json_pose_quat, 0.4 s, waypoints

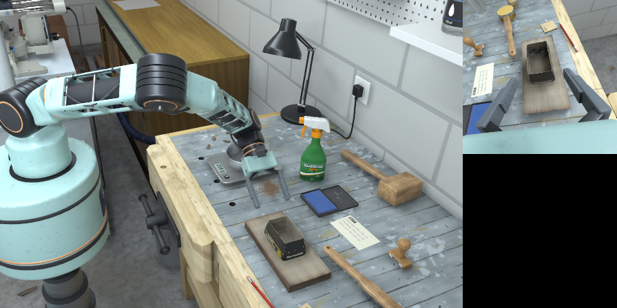R 578 -307 977, 0 -80 -60, -100 0 0, 80. Camera 97 -1148 1731, 33 78 -53, 92 -39 0
{"arm": {"position": [0.578, -0.307, 0.977], "rotation": [0.314, 0.633, -0.634, 0.314], "gripper": 0.080}}

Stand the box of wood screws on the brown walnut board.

{"arm": {"position": [0.578, -0.298, 0.987], "rotation": [0.311, 0.634, -0.636, 0.312]}}
